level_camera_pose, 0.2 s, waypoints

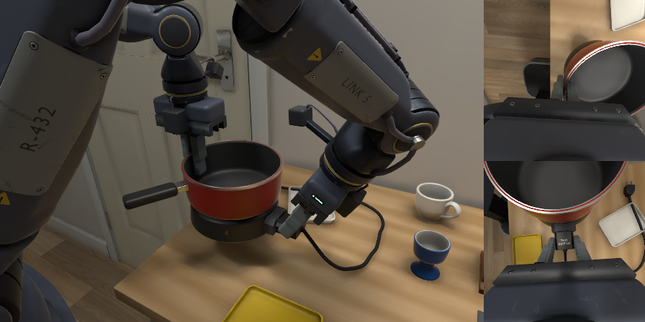R 60 330 427, -44 85 29, 54 0 84, 37. L -95 281 527, 0 100 0, 84 0 -54, 6. Camera 426, -3 46 89, 100 6 0
R515583357456585529554500584037 L476570382500600500584500446006

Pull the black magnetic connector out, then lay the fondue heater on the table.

R518583355456585529554500584000 L476569382501600499585498447000
